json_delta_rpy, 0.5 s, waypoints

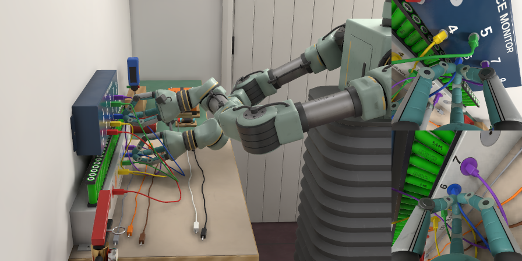R 698 -80 59, 97 1 -25, -25 0 -97, 0, tips 0 -6 144, 8 4 145, -8 5 145. L 713 -41 195, 97 0 -25, 25 0 97, 0, tips 0 6 144, 8 -5 145, -8 -4 145. Base. Camera 549 1194 635, -2 -93 -37, -100 2 0

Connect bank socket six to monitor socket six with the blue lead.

{"right": {"position": {"x": 0.1, "y": -0.9, "z": -0.3}, "rotation": {"roll": -0.1, "pitch": -0.3, "yaw": -0.3}, "grip": 0.01, "thumb": {"thumb_x": 0.0, "thumb_y": -6.5, "thumb_z": 1.0}, "index": {"index_x": 2.0, "index_y": 1.5, "index_z": -0.5}, "middle": {"middle_x": -2.1, "middle_y": 0.9, "middle_z": -0.5}}, "left": {"position": {"x": 0.5, "y": 0.7, "z": -0.9}, "rotation": {"roll": 0.1, "pitch": -0.4, "yaw": 0.4}, "thumb": {"thumb_x": 0.0, "thumb_y": 6.5, "thumb_z": 1.5}, "index": {"index_x": 1.5, "index_y": -0.5, "index_z": 0.0}, "middle": {"middle_x": -1.6, "middle_y": -1.6, "middle_z": 0.0}}, "base": {"forward": 0.9, "left": 0.0, "turn_left": 0.0}}
